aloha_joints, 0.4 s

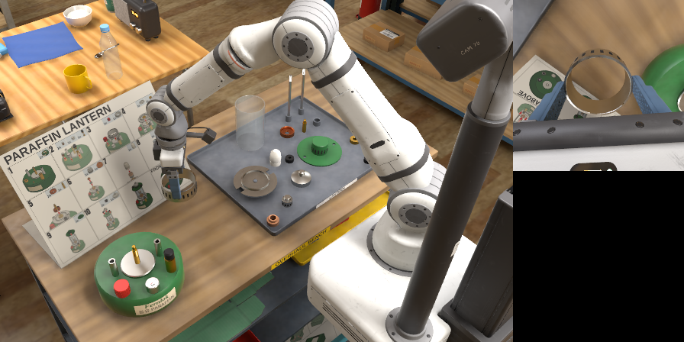R joints -31 34 100 0 46 -20, 528 284 146, 0 -1 -100, -79 62 0, 85. Torso joints 559. Base. Camera -320 721 1074, 56 -45 -69, -63 -78 0
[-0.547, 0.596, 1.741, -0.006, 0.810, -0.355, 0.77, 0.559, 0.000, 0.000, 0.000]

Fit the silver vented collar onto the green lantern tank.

[-0.716, 0.579, 1.678, 0.008, 0.895, -0.243, 0.68, 0.559, 0.000, 0.000, 0.000]
